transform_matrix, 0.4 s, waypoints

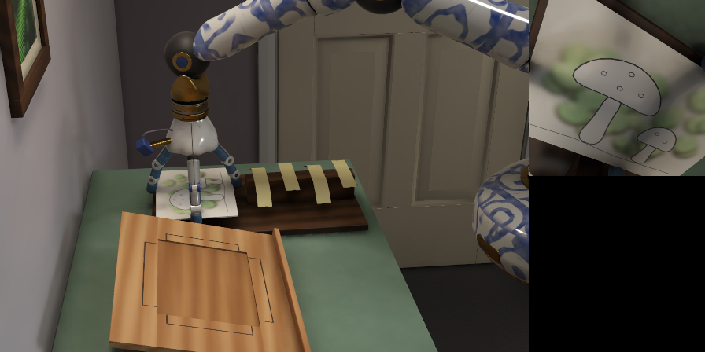R 595 -296 839, 0 -1 -100, -20 -98 1, 142, tips 0 -84 145, 73 42 145, -75 43 144. Camera 864 928 1472, -28 -86 -43, -95 31 -1
matrix: 0.979 -0.204 -0.003 0.595 -0.204 -0.979 -0.007 -0.296 -0.001 0.008 -1.000 0.839; gripper: 0.142; thumb: 0.000 -0.084 0.145; index: 0.073 0.042 0.145; middle: -0.075 0.043 0.144

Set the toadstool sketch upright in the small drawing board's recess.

matrix: 0.979 -0.204 -0.003 0.596 -0.204 -0.979 -0.007 -0.290 -0.001 0.007 -1.000 0.875; gripper: 0.139; thumb: 0.000 -0.081 0.146; index: 0.068 0.039 0.148; middle: -0.070 0.040 0.147
